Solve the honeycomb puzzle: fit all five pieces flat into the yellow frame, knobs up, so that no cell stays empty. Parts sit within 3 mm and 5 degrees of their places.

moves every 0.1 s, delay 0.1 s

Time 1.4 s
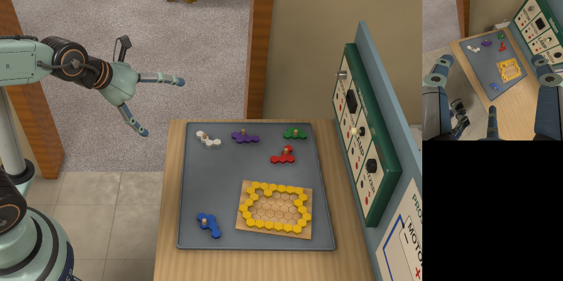C546 R462669449556574539558499418142t500418647i571541647m429541647e367597368

hold
B500501500
B500503500
B500507500
B500510500
B500514500
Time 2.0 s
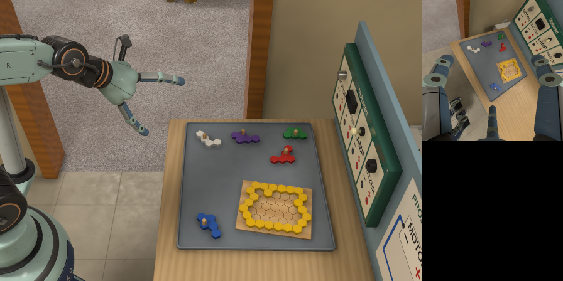C546 R463669451556574539558499418142t500418647i571541647m429541647e367597371

B500517500
B500520500
B500523500
B500525500
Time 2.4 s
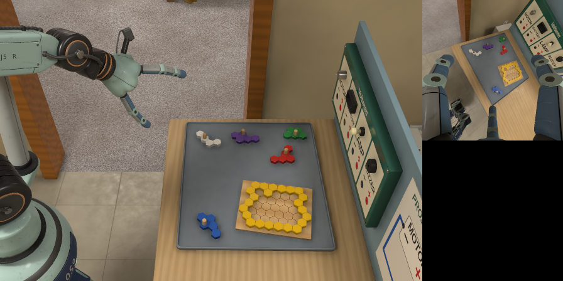C546 R463669460556574539558499418142t500418647i571541647m429541647e367597379

B501527500
B501530500
B500532500
B500534499
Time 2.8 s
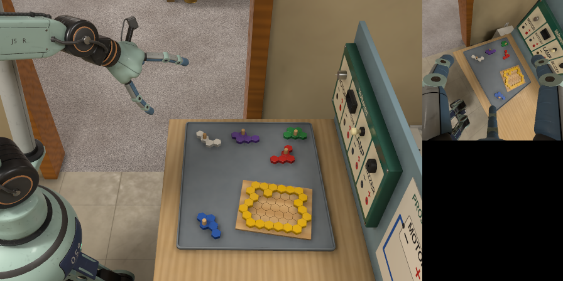C546 R465669471555574539558499418142t500418647i571541647m429541647e369597392

B500536499
B500537500
B500538500
B501537500
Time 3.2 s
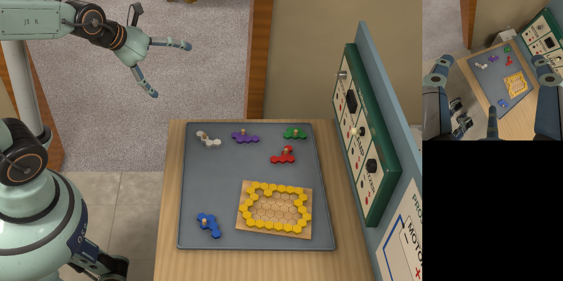C546 R466669487556574539558499418142t500418647i571541647m429541647e370597408

B501538500
B500539500
B500538500
B500537500
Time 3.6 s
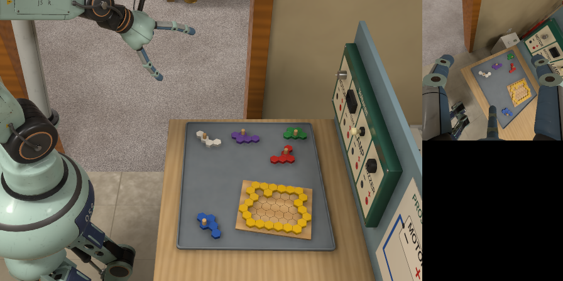C546 R468669506556574539558499418142t500418647i571541647m429541647e372597425

B500537500
B500536500
B501535499
B501533499
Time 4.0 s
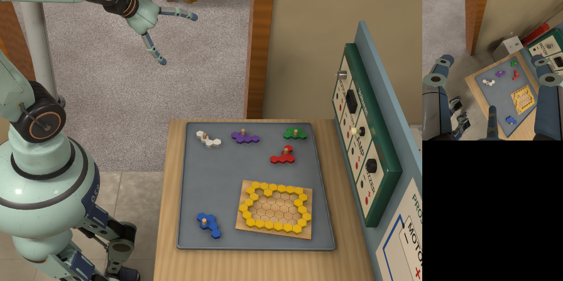C546 R469669522556574539558499418142t500418647i571541647m429541647e373597441

B500530500
B500528500
B500527500
B500524500
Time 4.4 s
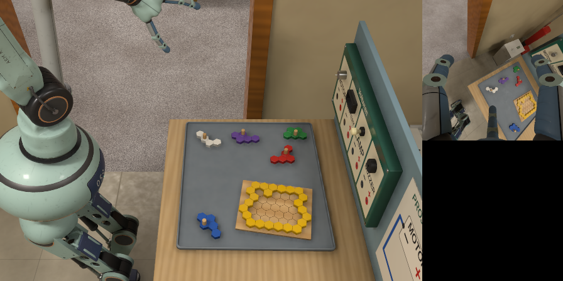C546 R471669534556574539558499418142t500418647i571541647m429541647e375597454

B500521500
B500518500
B500515500
B500511500
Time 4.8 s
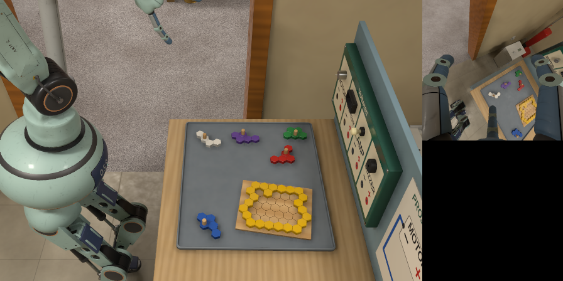C546 R472669543556574539558499418142t500418647i571541647m429541647e375597462

B500508500
B500505500
hold
hold
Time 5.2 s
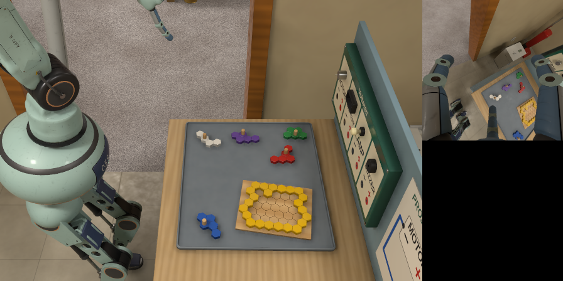C546 R472669545556574539558499418142t500418647i571541647m429541647e376597465

hold
R503504498499501501500t500507500i494497500m506497500
R507509497498502503500t500512500i490494500m510494500
R512517493495503505500t500511500i490494500m510494500
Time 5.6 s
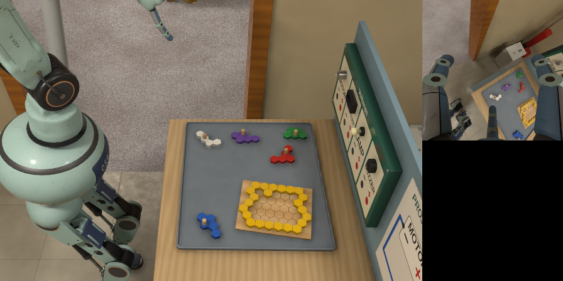C546 R473671544555575537556499417135t500424647i565538647m435538647e377596466

R517526489493505507500t500509499i491495499m509495499
R522535484492507510500t500506500i491495500m509495500
R525543479491508513500t500505500i490495500m510495500
R524548475491508514500t500505500i490494500m510494500
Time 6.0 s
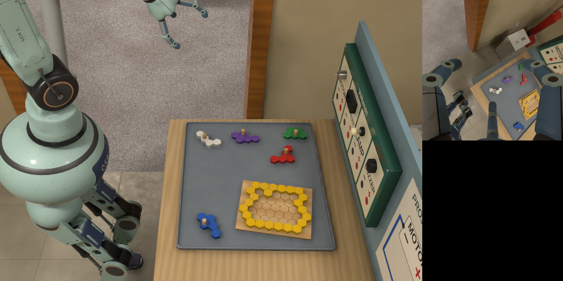C546 R481685537545586523549497413111t500434647i554531647m446531647e389593479

R522550473491508514500t500507500i490494500m510494500
R519549472492508514500t500508500i490494500m510494500
R516551471493508514500t500508500i490494500m510494500
R512552471495507513500t500508500i490494500m510494500
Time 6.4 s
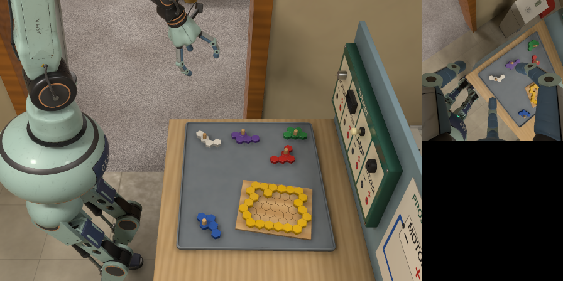C546 R489705526529595509540497408090t500442647i544525647m456525647e410595490

R508553471496507513500t500508500i490494500m510494500
R505553472496507512500t500509500i489494500m511494500
R502554473497506511500t500510500i489494500m511494500
R500551478498505509500t500512500i489494500m511494500
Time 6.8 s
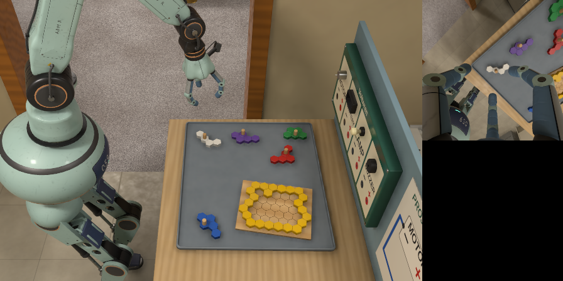C546 R491732512508600502530499405062t500453647i531518647m469518647e432603495

R498546483499504507500t500512500i489494500m511494500
R497535490499502504500t500512500i495497500m505497500
R497526495t500512500i495497500m505497500
R498515498t500513500
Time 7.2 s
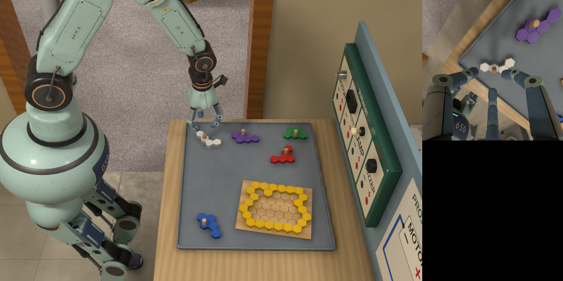C546 R490747507500600500526500404040t500466647i522513647m478513647e446611496

R499508499500501500500t500504499i493496498m507495498
Rt500513494i481489490m519489490
R500501500500500500500t500505499i495497498m505497498
Rt500513496i488493494m512494494
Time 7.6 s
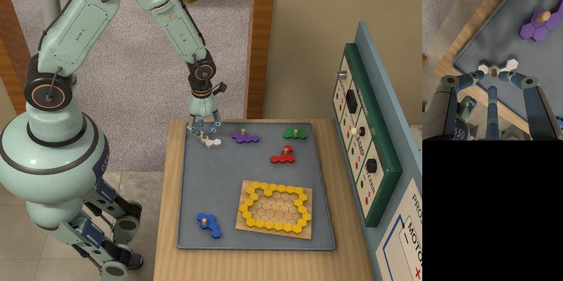C546 R490750506500600500526500403010t500481643i509505642m491505642e447612496

Rt500497503i511506505m489506505
R500500500
R501504500
R502508500500499500500
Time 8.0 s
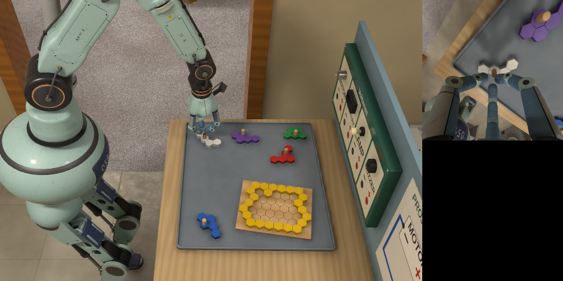C546 R490751506500600500526500403023t500479646i516510646m484509646e448613496

R503511500
R502512500t500504500i496498500m504498500
R501509500
R500506500t500505500
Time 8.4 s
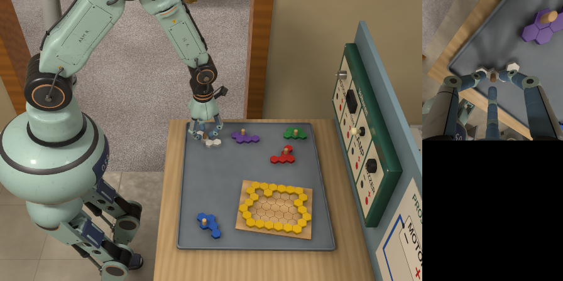C546 R491755506500600500527500404025t500479646i518510647m482510647e452616497

R500503500t500504500i496497500m504498500
Rt500504500i496498500m504498500
Rt500504500i496498500m504498500
Rt500504500i496498500m504498500
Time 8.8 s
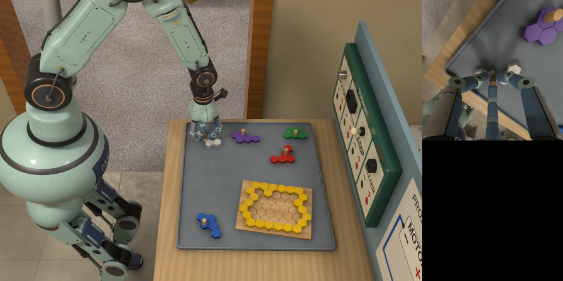C546 R491757506500600500527500404013t500485646i513507647m487507647e452617497

Rt500504500i496497500m504498500
Rt500504500i496497500m504497500
R500499500t500501500i498499499m502499499
R500495499t500505497i492496495m508496495
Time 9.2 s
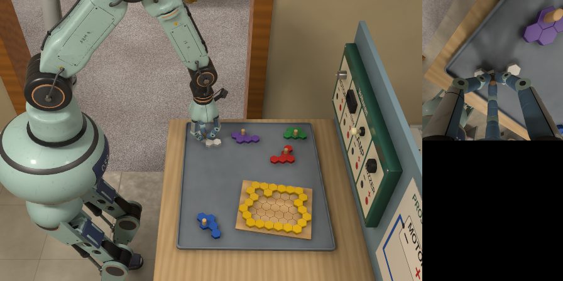C546 R491756506500600500527500404009t500488647i511506648m489506648e452616497

R501489498500498500500t500510494i486492491m514493491
R505484491500493500500t500513493i483491489m516491489
R510482482500486500500
R517484471500478500500t500511494
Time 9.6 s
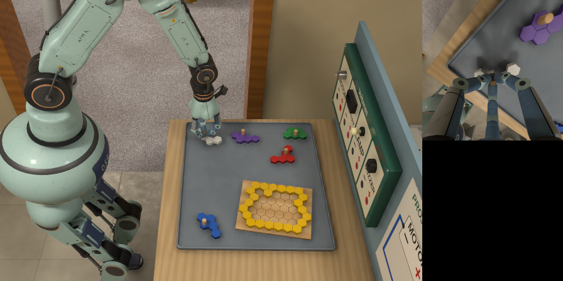C546 R493750502500600500537500407006t500489646i510506646m490505646e448613494

R522488462499471500500m515492491
R526491455499466500500
R527494453499463500500
R528496452499461500500
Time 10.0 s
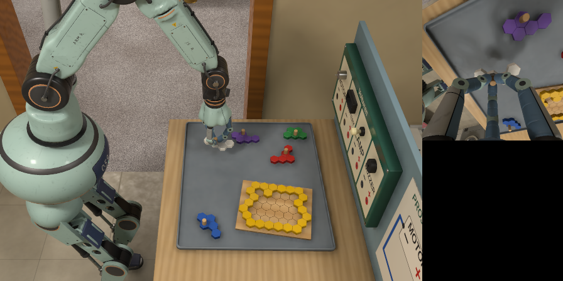C546 R503746484500600500577500436006t500489646i510506646m490505646e450614485

R528497451499461500500
R528499451499461499500
R529499450499460499500
R527501452499462500500
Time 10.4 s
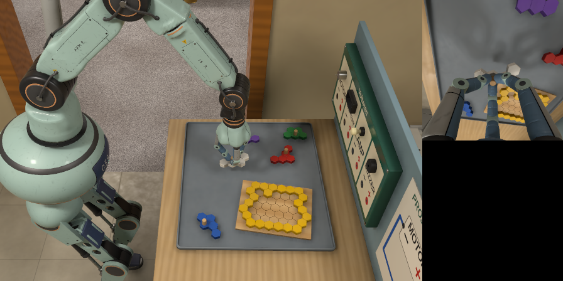C546 R516745462500600500600500490006t500489646i510506646m490505646e456621475

R526502455499464500500
R523504460499468499500
R519505467500474499500
R514507476500481499500
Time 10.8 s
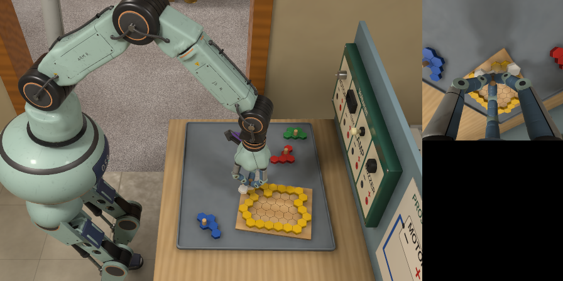C546 R525746446500600500595500532006t500489646i510506646m490505646e462630466

R509508485499488500500
R504508493499494500500
R501506498
R500504499
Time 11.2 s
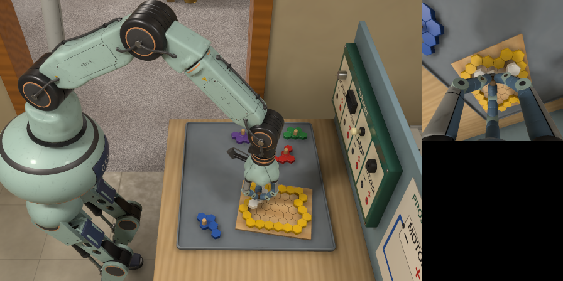C546 R528750440499600500588500547006t500489646i510506646m490505646e464634464

R500502500
hold
hold
hold
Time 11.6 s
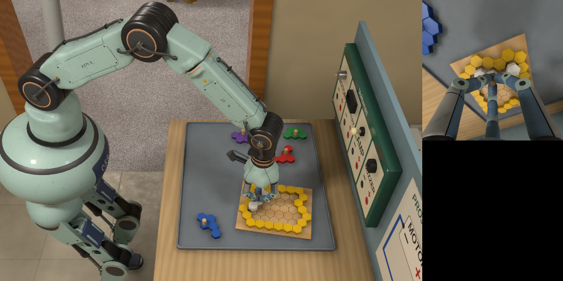C546 R528750440500600500588500547006t500489646i510506646m490505646e464634464

R500502500501500500500
R500505500502500501500
R500507500
R500508500
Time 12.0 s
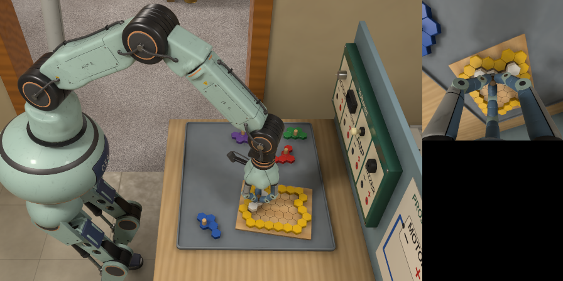C546 R528752440499600502588500547006t500489646i510506646m490505646e465636463

R499508500
R499506500
R500504500
hold
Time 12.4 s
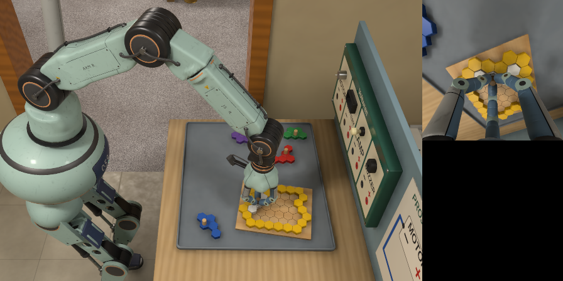C546 R528755440499600502588500547006t500489646i510506646m490505646e466637463

hold
Rt500508496i488493493m511494494
Rt500503499i496498498m504498498
Rt500499500i501500500m499500500
Rt500497500i503502500m497502500
R500500500t500495500i504502500m496502500
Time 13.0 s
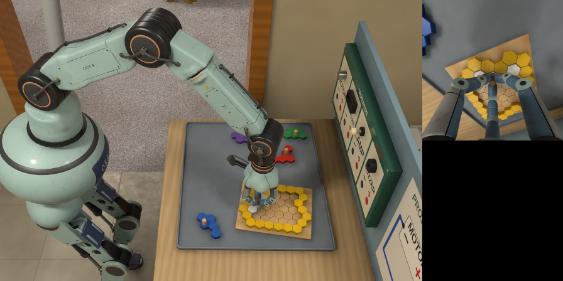C546 R528755440499600502588500547011t500487646i512507646m488507646e466637463

Rt500492500i507504500m494504500
Ri505503500
Rt500496500
R500498501500499500500
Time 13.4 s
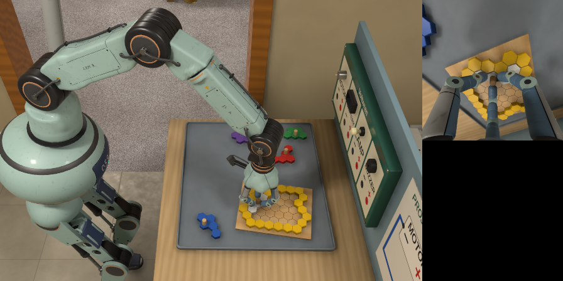C546 R528755440499600502588500547023t500480646i517510646m483510646e466637463

R500494503500498500500
R499490509500494500500
R498490519500487500500
R497492530500479500500t500498500i502501500m498501500
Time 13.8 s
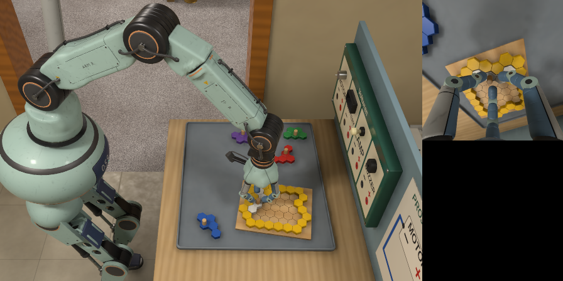C546 R527751444499600502583500556024t500480646i517510646m483510646e465634465

R496493542500471500500
R495494551500466500500
R495496555500463499500
R495498558501460499500
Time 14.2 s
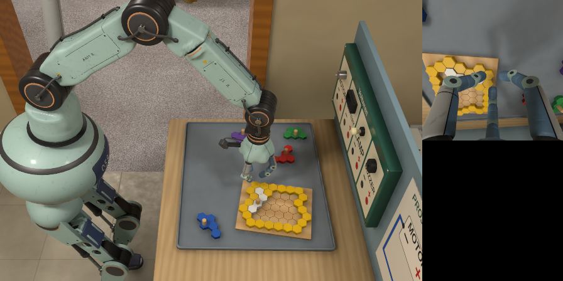C546 R526749465499600501546500589028t500478646i519511646m481511646e463628476

R494498559501460500500
R495499559500460500500
R495500557500460499500
R494501553500463499500
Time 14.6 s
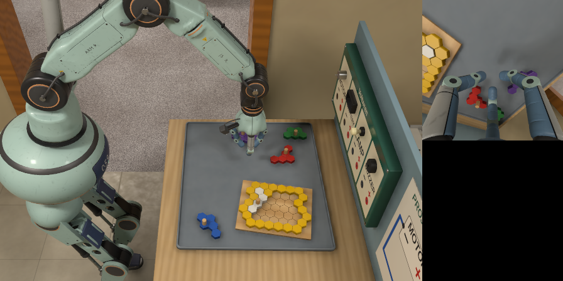C546 R523749491499600500486500599028t500478646i519511646m481511646e462626489

R495501547500468499500
R496502537500475499500
R497503527501481500500
R499504518501487500500
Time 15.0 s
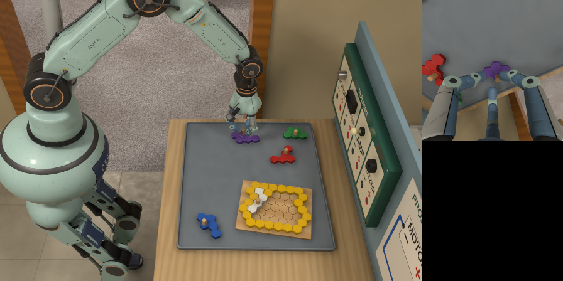C546 R522749508500600500448500585028t500478646i519511646m481511646e461625497

R500504509500494500500
R500504504500498500500
hold
hold
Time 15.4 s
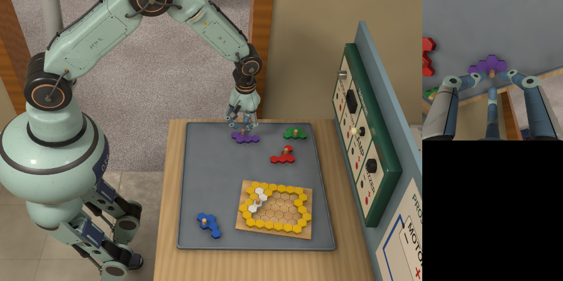C546 R522751511500600500443500582028t500478646i519511646m481511646e462627498

hold
R500504499
R500508499500499500500
R501512499
R501513499t500504500i496498500m504498500
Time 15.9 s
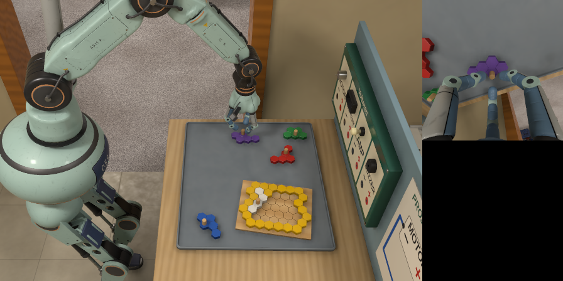C546 R522753510500600500442500581028t500478646i519511646m481511646e463628498

R500511499
R500506500t500504500i496498500m504498500
R500503500t500504500i496498500m504497500
Rt500504500i496498500m504497500
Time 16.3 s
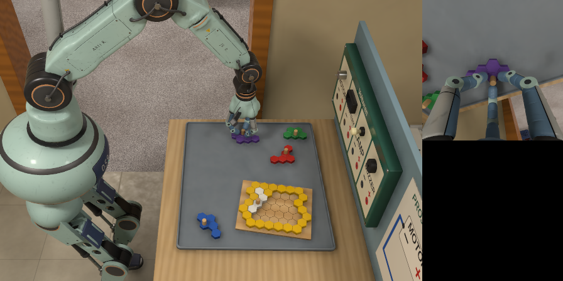C546 R522757510500600500442500581019t500482646i515509646m485509647e465630498

Rt500504500i496498500m504497500
Rt500504500i496497500m504497500
Rt500504500i496497500m504498500
Rt500504500i500499500m505498500
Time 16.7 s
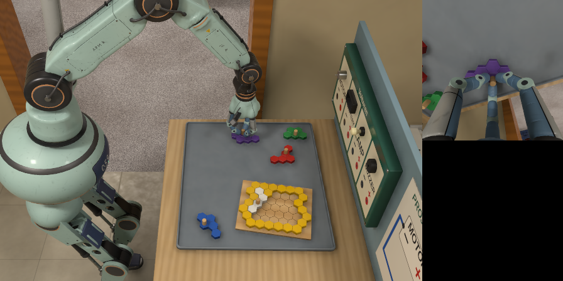C546 R522757510500600500442500581010t500487646i512507647m489506647e465630498

R500500500t500501500i498499499m502499499
R500495500t500505497i492496495m508496495
R500487499500501500500t500508495i487493493m512493492
R502476495500505500500
